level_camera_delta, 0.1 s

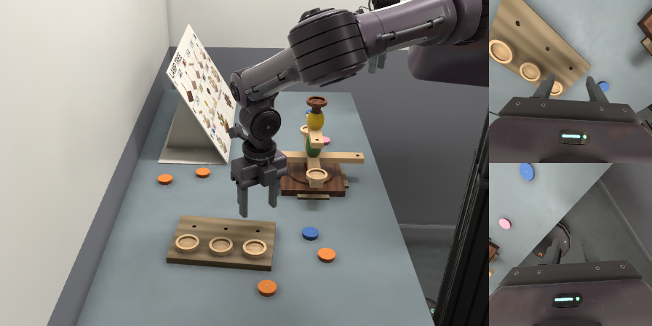R 407 592 1570, 0 100 0, 66 0 75, 43. L 34 678 956, 0 100 0, 86 0 50, 63. Base. Camera 764, 0 51 86, 100 -1 0

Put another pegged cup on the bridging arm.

R500500500 L495514455500496500500 B500500500
